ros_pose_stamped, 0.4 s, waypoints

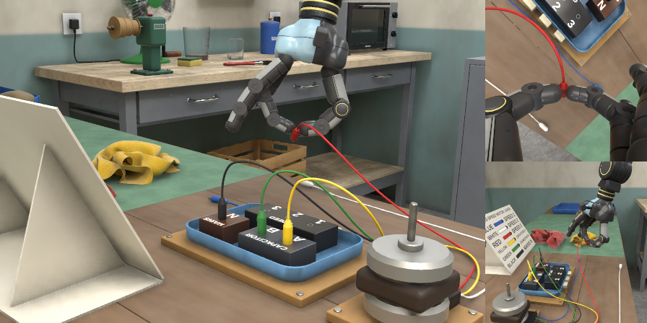R 693 -173 135, 27 12 -95, 86 -48 19, 4, tips 0 -18 158, 30 94 176, 0 9 161, -30 95 176. Base. Camera 1174 658 333, -41 -88 -25, -91 42 1
pose: {position: {x: 0.6933, y: -0.1730, z: 0.1352}, orientation: {x: 0.846, y: 0.512, z: 0.150, w: 0.021}}
gripper: {position: 0.0037}
thumb: {thumb_x: 0.0000, thumb_y: -0.0176, thumb_z: 0.1584}
index: {index_x: 0.0303, index_y: 0.0945, index_z: 0.1762}
middle: {middle_x: 0.0000, middle_y: 0.0095, middle_z: 0.1612}
ring: {ring_x: -0.0303, ring_y: 0.0949, ring_z: 0.1763}
base: {forward: 0.0000, left: 0.0000, turn_left: 0.000}

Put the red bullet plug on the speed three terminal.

pose: {position: {x: 0.7419, y: -0.1279, z: 0.1476}, orientation: {x: 0.835, y: 0.422, z: 0.340, w: -0.095}}
gripper: {position: 0.0000}
thumb: {thumb_x: 0.0000, thumb_y: -0.0008, thumb_z: 0.1473}
index: {index_x: 0.0303, index_y: 0.0946, index_z: 0.1761}
middle: {middle_x: 0.0000, middle_y: -0.0176, middle_z: 0.1411}
ring: {ring_x: -0.0303, ring_y: 0.0940, ring_z: 0.1763}
base: {forward: 0.0000, left: 0.0001, turn_left: 0.000}
